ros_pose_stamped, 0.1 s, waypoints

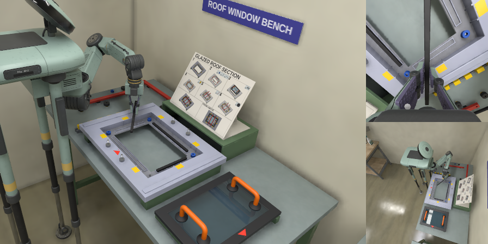R 463 -127 154, 0 1 -100, -81 59 0, 11. Base. Camera -259 -1284 953, 57 63 -53, 77 -63 8
pose: {position: {x: 0.4632, y: -0.1269, z: 0.1545}, orientation: {x: -0.451, y: 0.893, z: 0.003, w: 0.003}}
gripper: {position: 0.0105}
base: {forward: 0.0000, left: 0.0000, turn_left: 0.000}

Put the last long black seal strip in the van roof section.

pose: {position: {x: 0.4130, y: -0.1867, z: 0.1550}, orientation: {x: -0.549, y: 0.836, z: -0.001, w: 0.001}}
gripper: {position: 0.0061}
base: {forward: -0.0006, left: -0.0001, turn_left: 0.000}
